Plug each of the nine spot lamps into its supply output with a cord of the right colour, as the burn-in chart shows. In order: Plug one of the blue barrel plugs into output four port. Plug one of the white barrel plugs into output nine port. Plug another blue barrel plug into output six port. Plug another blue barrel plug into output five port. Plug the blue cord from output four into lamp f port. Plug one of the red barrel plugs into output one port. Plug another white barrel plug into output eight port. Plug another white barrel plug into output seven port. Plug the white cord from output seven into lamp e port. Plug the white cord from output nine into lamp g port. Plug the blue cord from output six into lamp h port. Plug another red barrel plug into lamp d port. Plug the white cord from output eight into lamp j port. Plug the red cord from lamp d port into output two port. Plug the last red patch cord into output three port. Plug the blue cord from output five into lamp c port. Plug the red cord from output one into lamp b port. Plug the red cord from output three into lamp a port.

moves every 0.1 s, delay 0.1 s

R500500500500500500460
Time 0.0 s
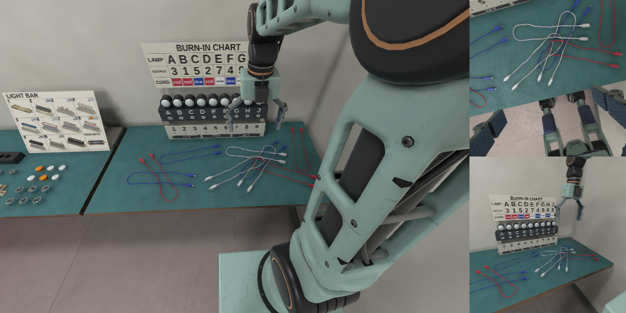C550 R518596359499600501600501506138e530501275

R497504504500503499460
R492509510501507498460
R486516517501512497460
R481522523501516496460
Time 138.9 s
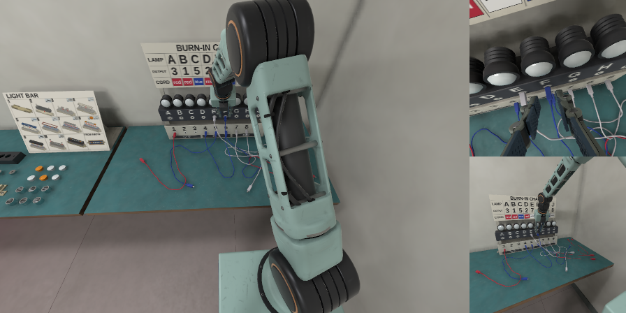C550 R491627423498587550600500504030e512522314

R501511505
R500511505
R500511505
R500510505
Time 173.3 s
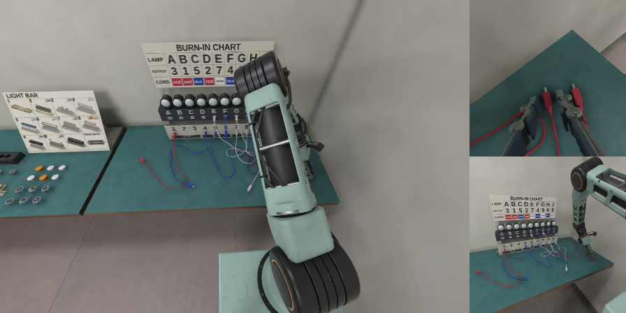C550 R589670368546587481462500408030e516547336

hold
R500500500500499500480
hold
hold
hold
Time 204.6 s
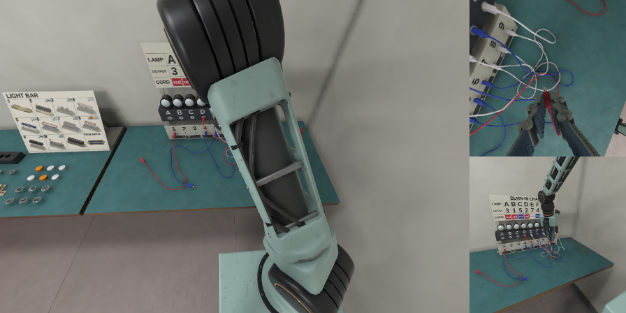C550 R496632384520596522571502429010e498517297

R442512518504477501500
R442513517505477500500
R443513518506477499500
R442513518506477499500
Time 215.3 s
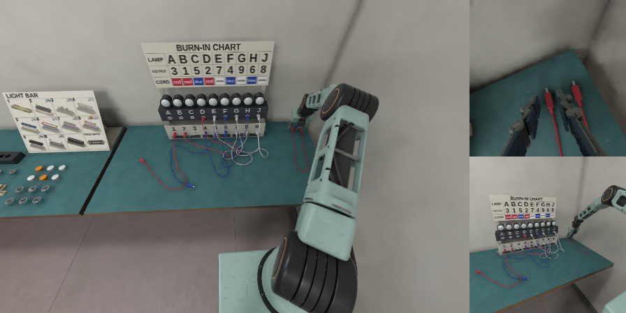C550 R589668447507587549599500487030e569564338

R500505500
R500505500
R500505500
R500503500
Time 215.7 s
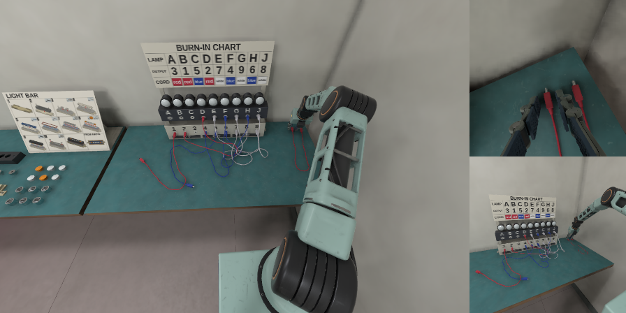C550 R589670447507587549599500487030e569565338

R500503500
R500503500
R500503500
R500500500
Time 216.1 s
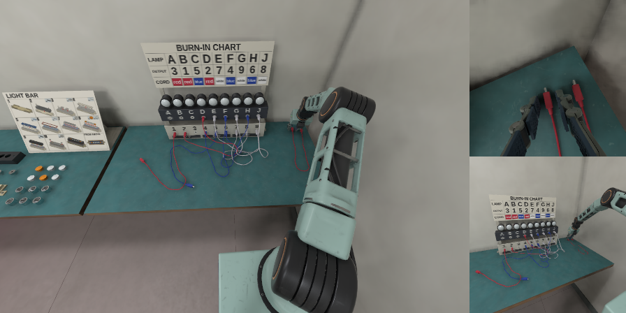C550 R589671447507587549599500487030e569566339

hold
hold
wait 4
R500500500500500500480
hold
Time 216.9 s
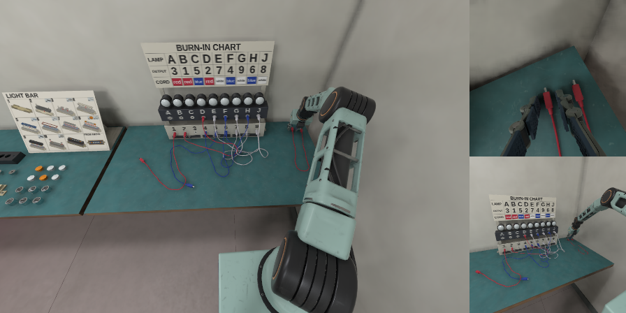C550 R589670447507587549599500487029e569565339

hold
hold
hold
R499499500500500500497
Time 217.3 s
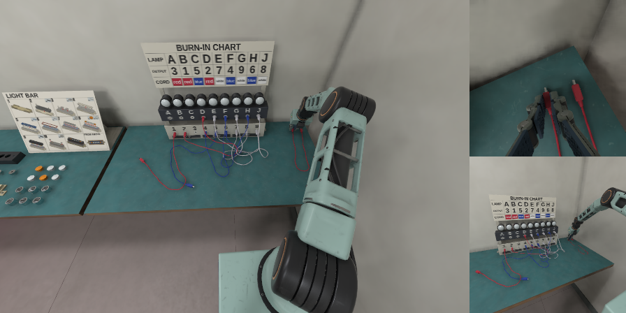C550 R589670447507587549599500487011e569565339

hold
R500500500
hold
hold
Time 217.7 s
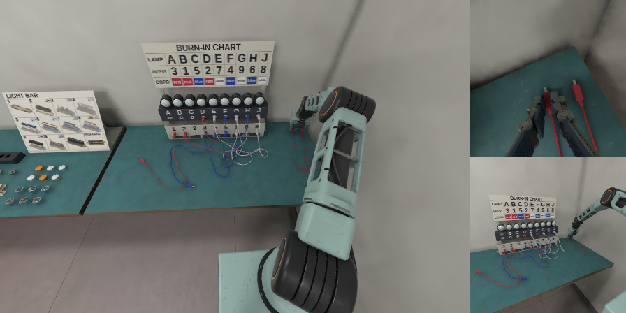C550 R589670447507587549599500487011e569565339

hold
R500490500
R499480499500500500494
R497470493500500500494
R493467485500500500494
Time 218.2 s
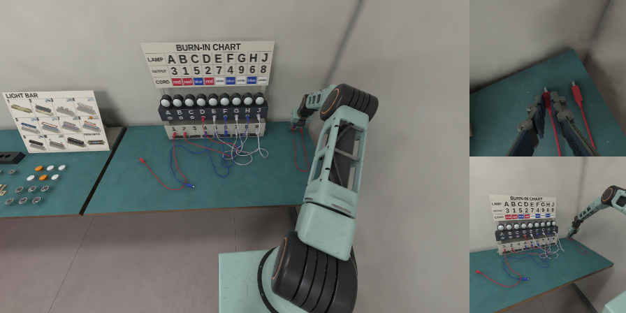C550 R588665446507587549599500487011e568559337

R487465473
R481467462500499500500
R478470455
R477472452
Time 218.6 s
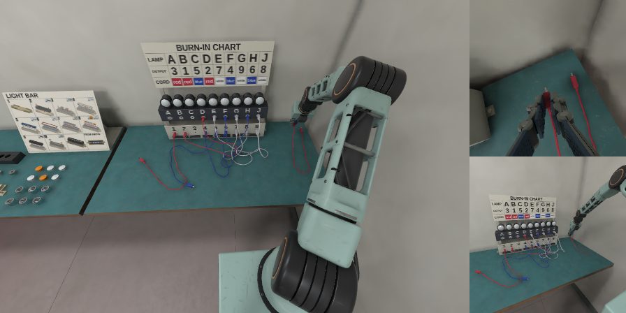C550 R583652436507586550599499487010e566543329

R476473451
R476473451
R475474451498499501500
R473475453
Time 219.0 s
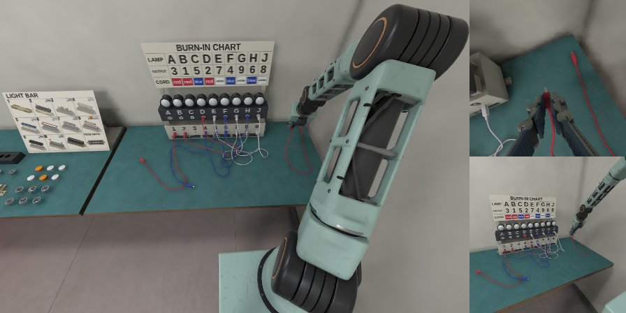C550 R571638412507586550599499488010e556519310

R466478459499499500500
R456482466499498500500
R448489478499498500500
R442495488499497500500
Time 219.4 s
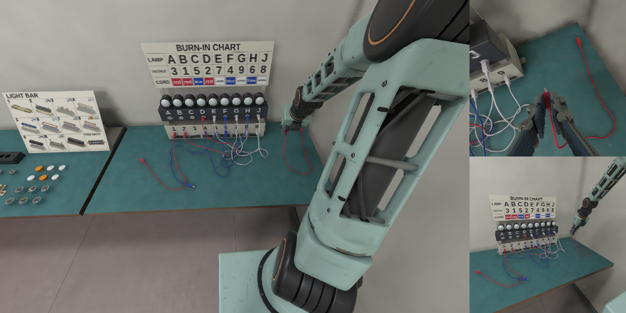C550 R555630396506586550599500490010e544509297

R440499494499497500500
R439500497499497500500
R440500498500497500500
R439500498500497500500
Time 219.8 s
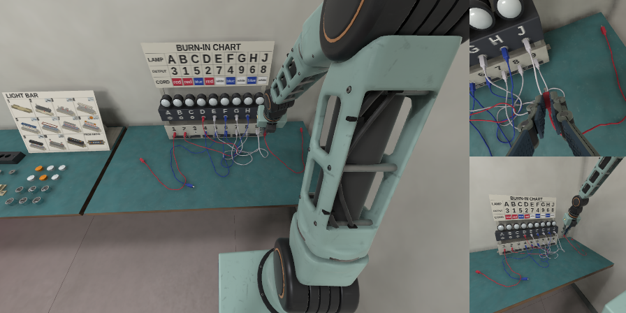C550 R529629394503587550600500494010e528508296

R440500497500497500500
R440500497500497500500e474504500
R439500498500497501500
R440501498500497501500
